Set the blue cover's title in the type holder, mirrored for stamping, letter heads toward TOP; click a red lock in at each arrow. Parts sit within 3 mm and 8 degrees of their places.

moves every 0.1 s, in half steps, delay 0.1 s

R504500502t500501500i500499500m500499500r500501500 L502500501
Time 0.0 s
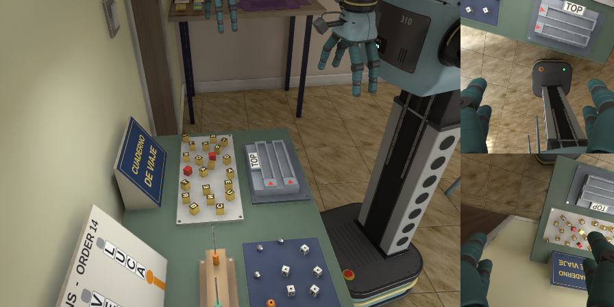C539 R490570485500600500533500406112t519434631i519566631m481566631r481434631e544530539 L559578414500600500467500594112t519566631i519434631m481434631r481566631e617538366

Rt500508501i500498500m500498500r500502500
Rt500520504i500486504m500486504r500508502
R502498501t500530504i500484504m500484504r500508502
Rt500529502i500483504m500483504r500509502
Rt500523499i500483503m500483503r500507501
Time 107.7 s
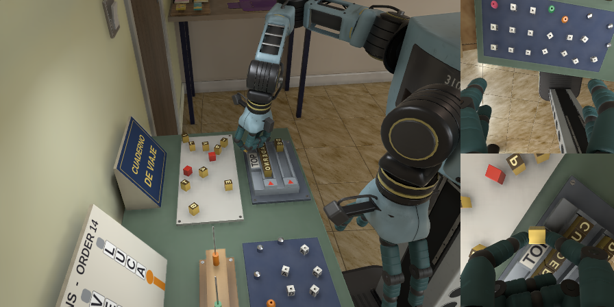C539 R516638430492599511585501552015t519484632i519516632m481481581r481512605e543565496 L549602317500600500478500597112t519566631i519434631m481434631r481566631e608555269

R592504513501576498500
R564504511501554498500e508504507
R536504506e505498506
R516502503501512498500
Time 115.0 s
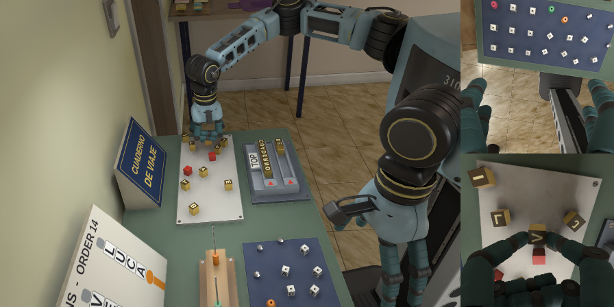C539 R483641445500600500598500522015t519484631i519516631m481481581r481512605e540568493 L549602317500600500478500597112t519566631i519434631m481434631r481566631e608555269

R629466459500510500500
R638482456501510498500
R641494454501510498500
R641500454501510498500
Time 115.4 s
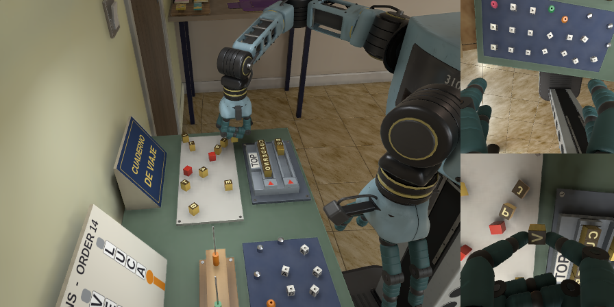C539 R506637437499600500599501516015t519484631i519516631m481481581r481512605e547567500 L549602317500600500478500597112t519566631i519434631m481434631r481566631e608555269

R639502454499510498500
R634502457499510496500e505498506
R606504467499508496500
R573504478
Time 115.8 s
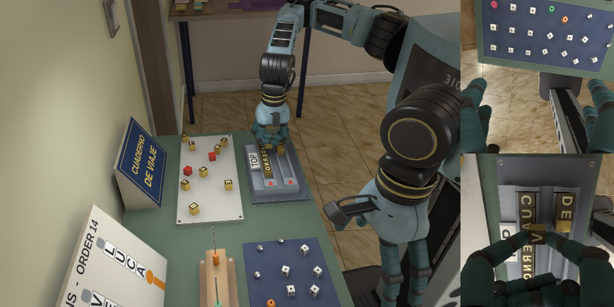C539 R528637430499600500599501511015t519484631i519516631m481481581r481512605e549567502 L549602317500600500478500597112t519566631i519434631m481434631r481566631e608555269

R539504489
R518502495501502498500
hold
hold
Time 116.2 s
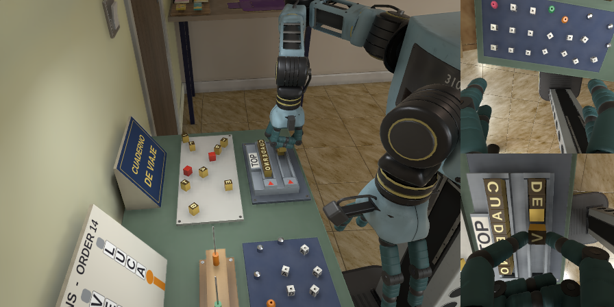C539 R533638428500600500600500509015t519484631i519516631m481481581r481512605e548567501 L549602317500600500478500597112t519566631i519434631m481434631r481566631e608555269

R502498501
R502500501
R502506501498496499500
R502514501498492499500
R501522502
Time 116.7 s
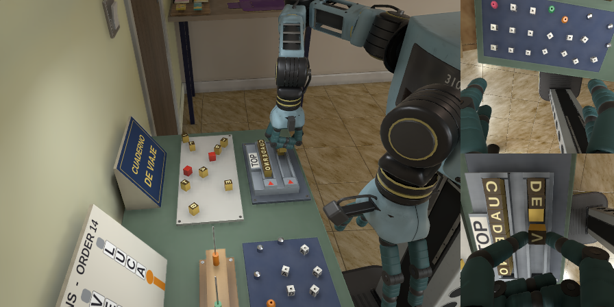C539 R533639428501600500599499511015t519484631i519516631m481481581r481512605e548567502 L549602317500600500478500597112t519566631i519434631m481434631r481566631e608555269

R501526504
R503524503
R503520503
R502512501
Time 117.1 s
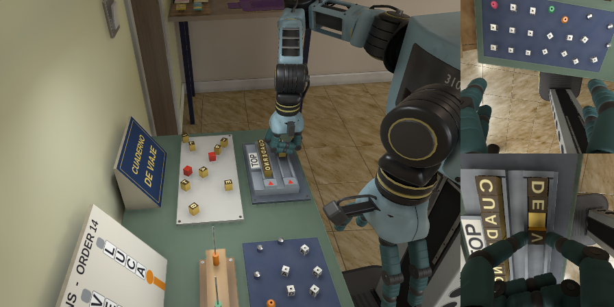C539 R533643429501600500599499513015t519484631i519516631m481481581r481512605e548569501 L549602317500600500478500597112t519566631i519434631m481434631r481566631e608555269

hold
R502500501499500502500
hold
hold
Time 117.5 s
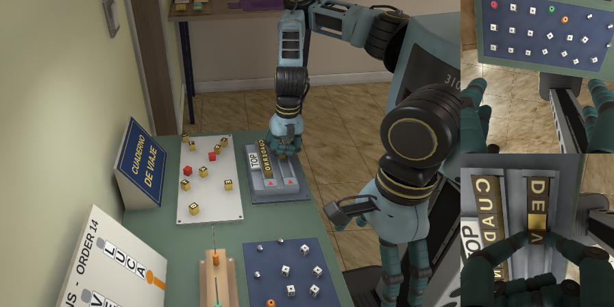C539 R533644429500600499599500513015t519484631i519516631m481481581r481512605e548569501 L549602317500600500478500597112t519566631i519434631m481434631r481566631e608555269

R502500501t500494500i500504500
Rt500491500i500506500
Rt500488499i500508500
Rt500496500i500504500
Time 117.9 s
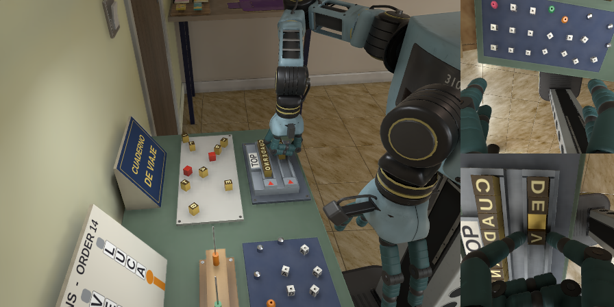C539 R533644429500600499599500513028t519476631i519520631m481481581r481512605e548569501 L549602317500600500478500597112t519566631i519434631m481434631r481566631e608555269

Rt499503500i500501500
Rt499506500i500498500
hold
hold
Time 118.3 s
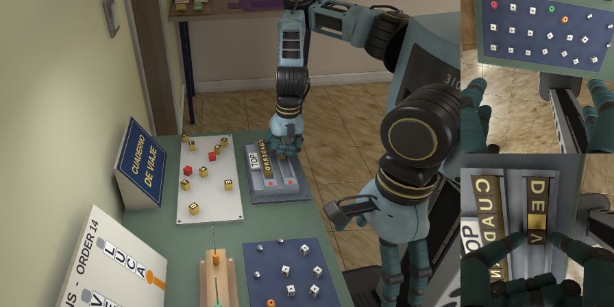C539 R533644429500600499599500513025t518479631i519520631m481481581r481512605e548569501 L549602317500600500478500597112t519566631i519434631m481434631r481566631e608555269

Rt500501500i500499500
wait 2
R502488501
R502478501
R498466501
R490462505500498500500
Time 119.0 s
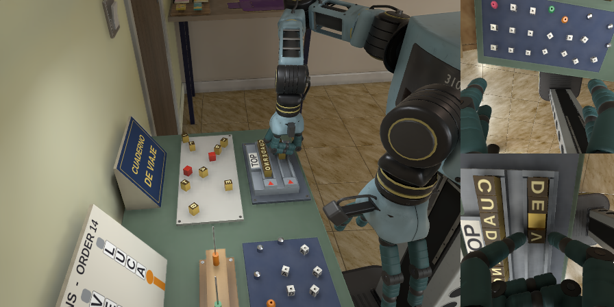C539 R533642429500600499599500513024t518480631i519520631m481481581r481512605e548569502 L549602317500600500478500597112t519566631i519434631m481434631r481566631e608555269

R461470518500494500500
R428482531500490500500
R397492544500488500500
R380498552500486500500e497494497
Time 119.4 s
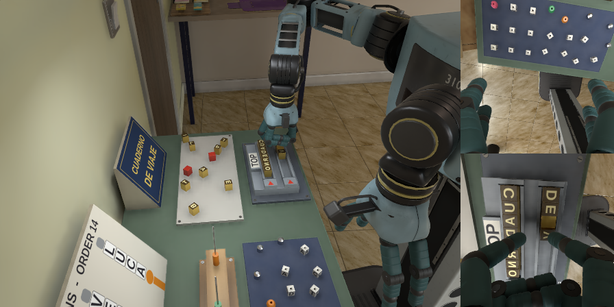C539 R525637432500600499599500516024t519480631i519520631m481481581r481512605e550568503 L549602317500600500478500597112t519566631i519434631m481434631r481566631e608555269

R373498556500484500500e487492488
R371498555501484502500e479492481
R371498555501484502500e472496475
R369500555501484502500e464498466
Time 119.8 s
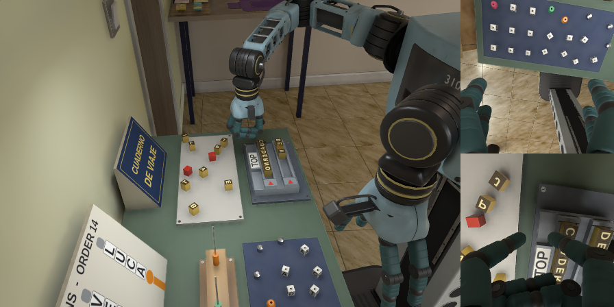C539 R502637441501600499597499525024t519480631i519520631m481481581r481512605e547567501 L549602317500600500478500597112t519566631i519434631m481434631r481566631e608555269

R368502557501482502500e458502458
R368506557501482502500e453502448
R371518555501484504500
R378532553501486504500
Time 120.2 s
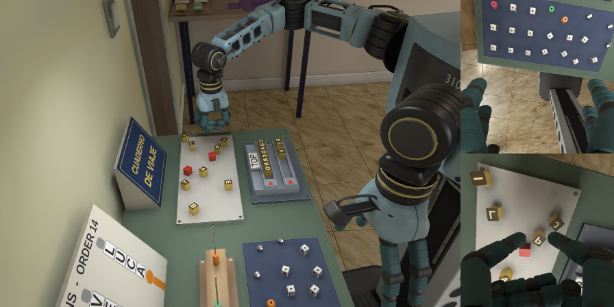C539 R479638451502600499594498535024t519480631i519520631m481481581r481512605e539567492 L549602317500600500478500597112t519566631i519434631m481434631r481566631e608555269

R404538540501488504500
R435536529
R469524514503494503500
hold
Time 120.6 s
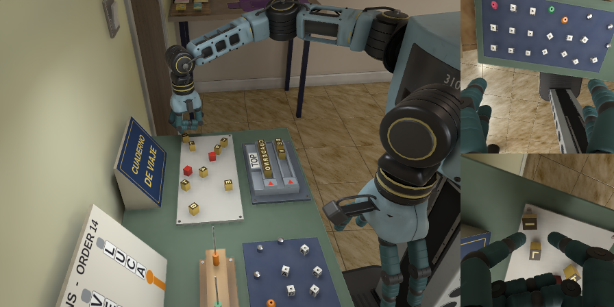C539 R463644458501600499591499541024t519480631i519520631m481481581r481512605e533571483 L549602317500600500478500597112t519566631i519434631m481434631r481566631e608555269

hold
R502500501
hold
R502502501
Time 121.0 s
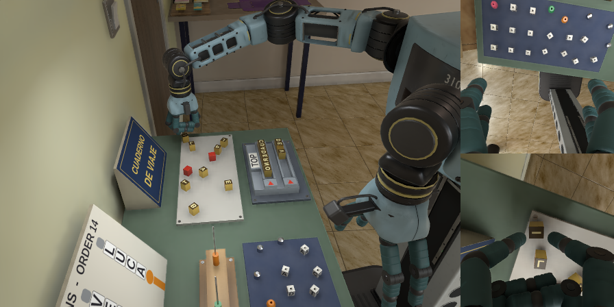C539 R462645458500600500591500542024t519480631i519520631m481481581r481512605e533572483 L549602317500600500478500597112t519566631i519434631m481434631r481566631e608555269

R502510499499502502500
R502520499
R504526499
R502524501
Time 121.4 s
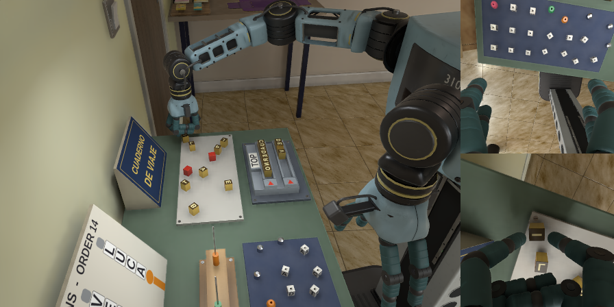C539 R462648458500600500591500541024t519480631i519520631m481481581r481512605e533573482 L549602317500600500478500597112t519566631i519434631m481434631r481566631e608555269

R502514501
R502506501
hold
hold
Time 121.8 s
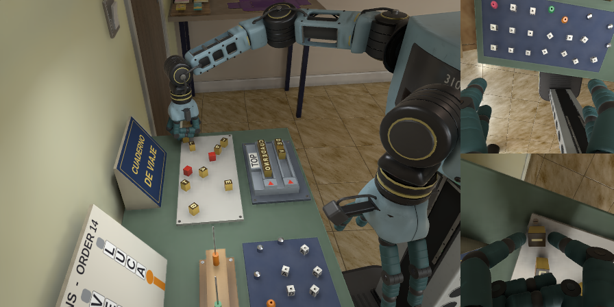C539 R462650458500600500591500541024t519480631i519520631m481481581r481512605e532574482 L549602317500600500478500597112t519566631i519434631m481434631r481566631e608555269

hold
Rt500505500i500496500
hold
Ri500496500
hold
Rt500502500i500496500
Rt500503500i500494499
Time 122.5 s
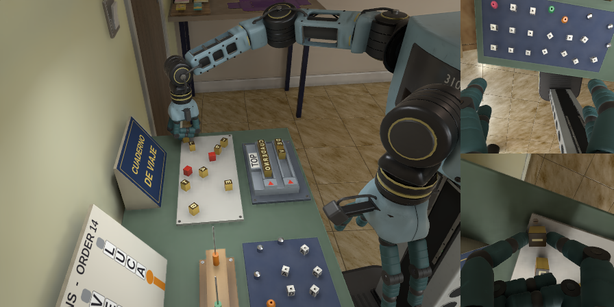C539 R462650458500600500591500541016t518484632i519516632m481481581r481512605e532574482 L549602317500600500478500597112t519566631i519434631m481434631r481566631e608555269

Rt500504500i500493499
Rt500505500i500493498
Ri500492498
Rt501505498i500492497
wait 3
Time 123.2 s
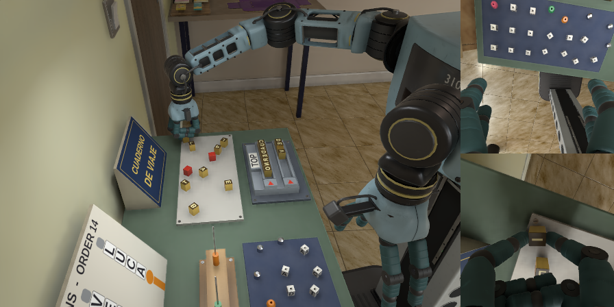C539 R462650458500600500591500541015t519485632i519516632m481481581r481512605e532574482 L549602317500600500478500597112t519566631i519434631m481434631r481566631e608555269

R514488494
R531476486500504500500
R565456471500508500500
R594442457500514500500
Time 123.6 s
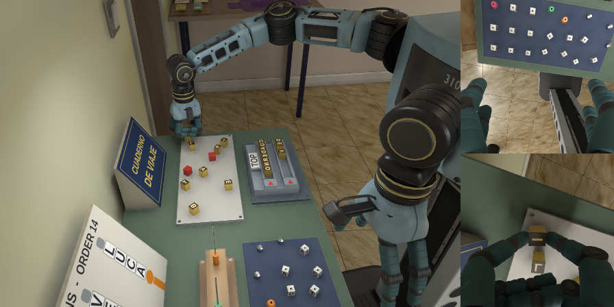C539 R466647456499600500592500540015t519485632i519516632m481481581r481512605e535571486 L549602317500600500478500597112t519566631i519434631m481434631r481566631e608555269

R618440448500516500500
R626448442499518498500
R628466440499518498500
R627482440499518498500e532490533
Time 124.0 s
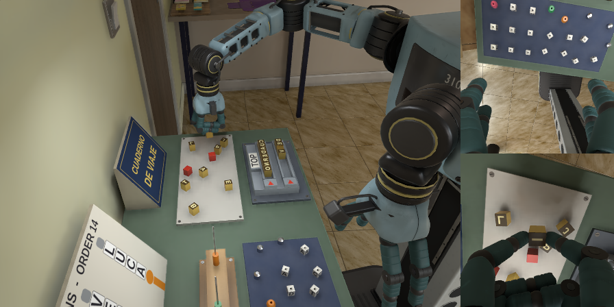C539 R487638446499600500595501530015t519485632i519516632m481481581r481512605e543567497 L549601317500600500478500597112t519566631i519434631m481434631r481566631e608555269

R626494442499516498500e523492521
R626498442499516498500
R628498442499518498500
R628500440499518498500
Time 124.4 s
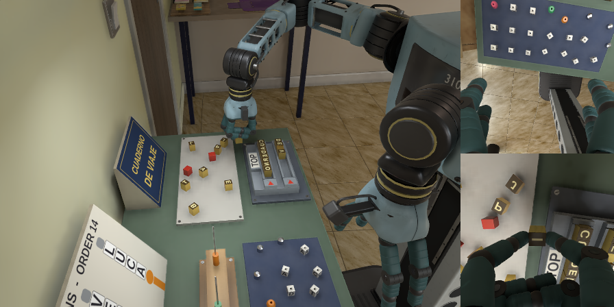C539 R508637436498600500598501520015t519485632i519516632m481481581r481512605e547566501 L549602317500600500478500597112t519566631i519434631m481434631r481566631e608555269

R626500442499518498500
R619502444499516498500
R594504457501512498500
R565504471501508498500
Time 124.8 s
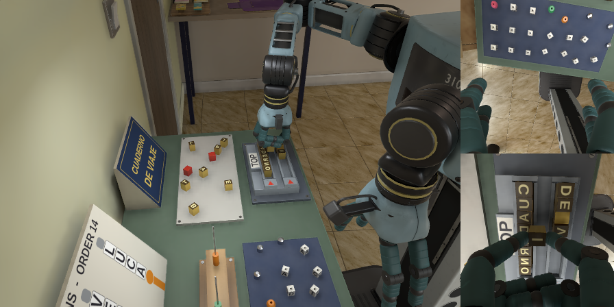C539 R529637427498600500599502511015t519485632i519516632m481481581r481512605e546566500 L549602317500600500478500597112t519566631i519434631m481434631r481566631e608555269

R536502486
R516500494499502498500
hold
hold
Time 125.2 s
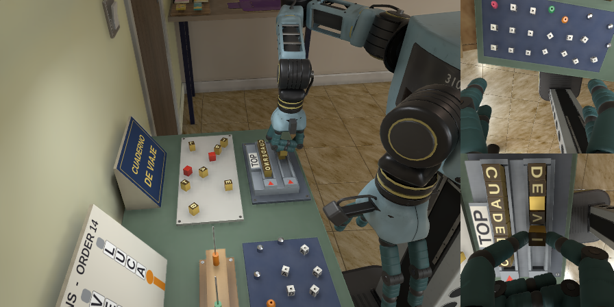C539 R533638425499600500600501509015t519485632i519516632m481481581r481512605e545567499 L549602317500600500478500597112t519566631i519434631m481434631r481566631e608555269

hold
R502506499498496499500
R504514499498492499500
R504524501e498502499
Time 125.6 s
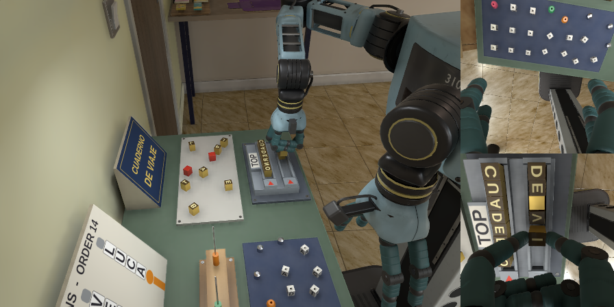C539 R533639424500600499599500511015t519485632i519516632m481481581r481512605e545567499 L549602317500600500478500597112t519566631i519434631m481434631r481566631e608555269

R503526503
R501524502
R502520501
R502514501
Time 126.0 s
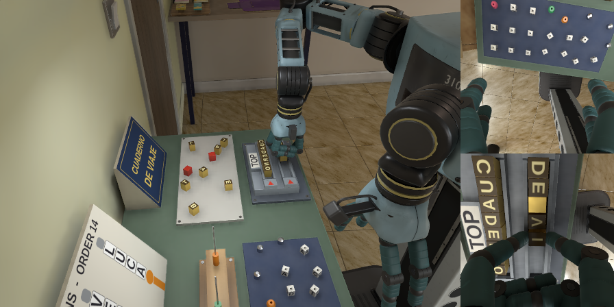C539 R533643425500600499599500512015t519485632i519516632m481481581r481512605e544568498 L549602317500600500478500597112t519566631i519434631m481434631r481566631e608555269

hold
hold
hold
Rt500493500i500504500
Rt500488499i500506500
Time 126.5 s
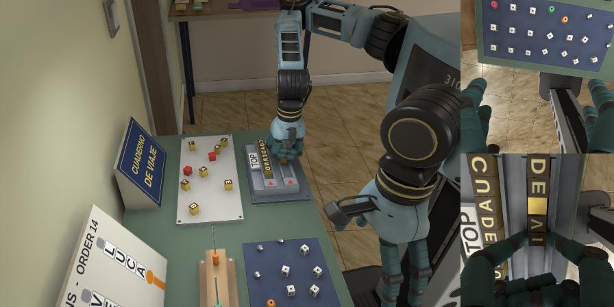C539 R533644425500600499599500512017t519483632i519516632m481481581r481512605e544568498 L549602317500600500478500597112t519566631i519434631m481434631r481566631e608555269

Rt500486499i500508500
Rt500495500i500504500
Rt499504500i500500499
Rt499508500i500498499
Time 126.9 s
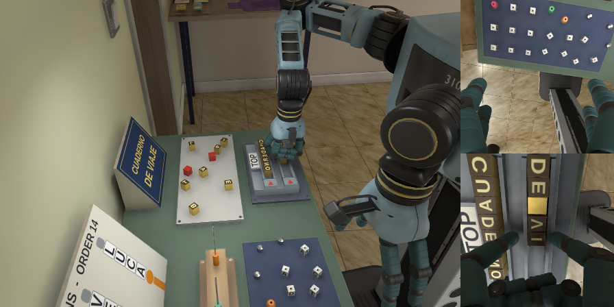C539 R533644425500600499599500512032t519474631i519522631m481481581r481512605e544568498 L549602317500600500478500597112t519566631i519434631m481434631r481566631e608555269

Ri500498500
hold
hold
Rt500501500
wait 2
R502490501
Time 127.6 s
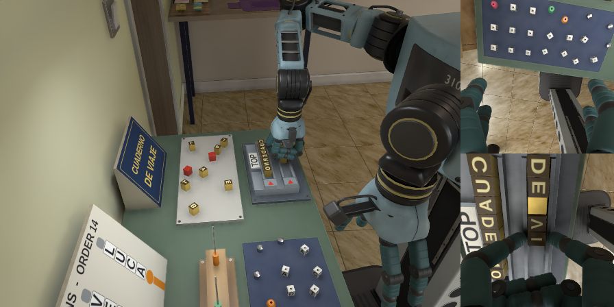C539 R533644425500600499599500512024t519480631i519520631m481481581r481512605e544568498 L549602317500600500478500597112t519566631i519434631m481434631r481566631e608555269

R499478502
R490466499498496499500
R471462498500488500500
R438470492500476500500
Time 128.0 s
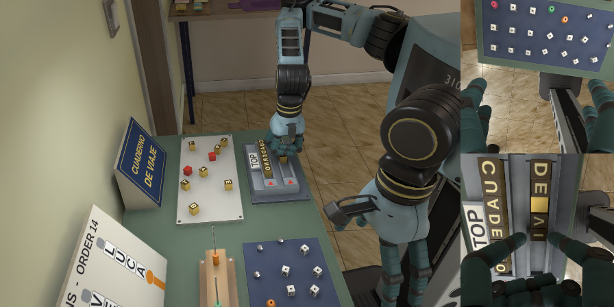C539 R531639424500600498599500515024t519480631i519520631m481481581r481512605e545567498 L549602317500600500478500597112t519566631i519434631m481434631r481566631e608555269

R403482488500464500500
R381492485500456500500e463488456
R371498484500452500500
R369500484501452502500
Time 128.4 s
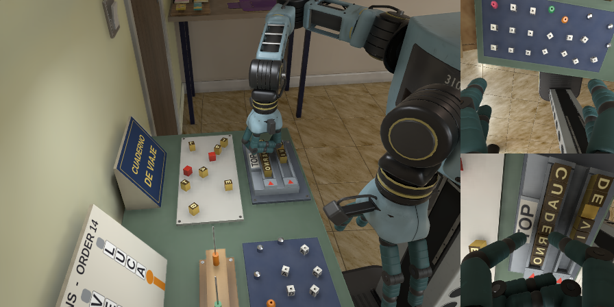C539 R512637422501600499593499538024t519480631i519520631m481481581r481512605e539565492 L549602317500600500478500597112t519566631i519434631m481434631r481566631e608555269

R369504484501452502500
R370518486501452504500
R378534489499454504500
R404540492499464504500
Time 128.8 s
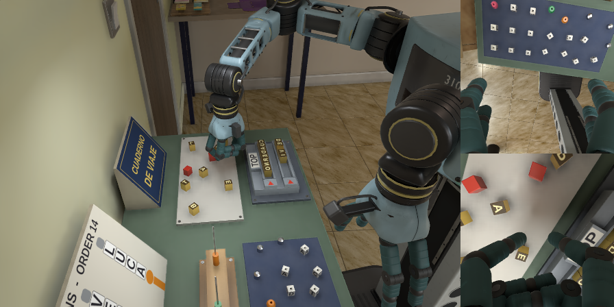C539 R490640419502600500578499563024t519480631i519520631m481481581r481512605e532567481 L549602317500600500478500597112t519566631i519434631m481434631r481566631e608555269

R435536495499474504500
R468524497
hold
R499502502
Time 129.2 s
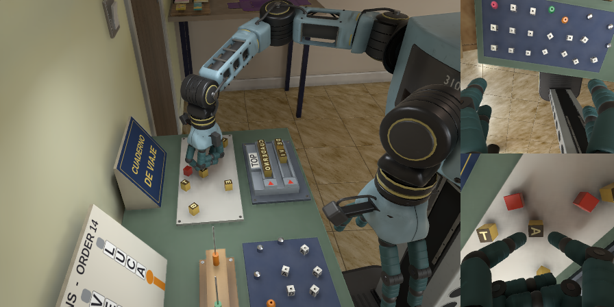C539 R481645418501600500570500571024t519480631i519520631m481481581r481512605e529570475 L549602317500600500478500597112t519566631i519434631m481434631r481566631e608555269

hold
hold
R502512501
R502522501
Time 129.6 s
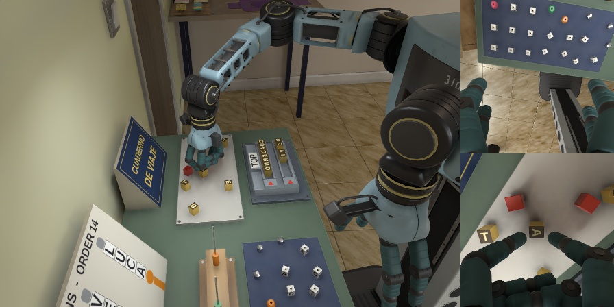C539 R481645418500600499570500571024t519480631i519520631m481481581r481512605e529570475 L549602317500600500478500597112t519566631i519434631m481434631r481566631e608555269

R502528501
R502524501
R502516501
hold
